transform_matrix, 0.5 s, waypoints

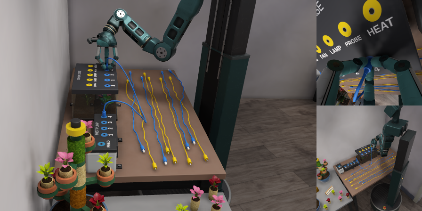R 407 -190 945, 11 33 -94, -97 -15 -17, 8, tips 0 -12 150, 11 6 150, -11 6 150. Base. Camera 954 1228 1529, -46 -77 -45, -88 47 8
matrix: 0.197 -0.974 0.111 0.407 -0.932 -0.150 0.331 -0.190 -0.305 -0.168 -0.937 0.945; gripper: 0.008; thumb: 0.000 -0.012 0.150; index: 0.011 0.006 0.150; middle: -0.011 0.006 0.150
base: 0.000 0.000 0.000

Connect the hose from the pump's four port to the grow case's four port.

matrix: 0.197 -0.974 0.112 0.407 -0.932 -0.150 0.331 -0.189 -0.306 -0.169 -0.937 0.947; gripper: 0.017; thumb: 0.000 -0.016 0.150; index: 0.015 0.009 0.149; middle: -0.014 0.008 0.150
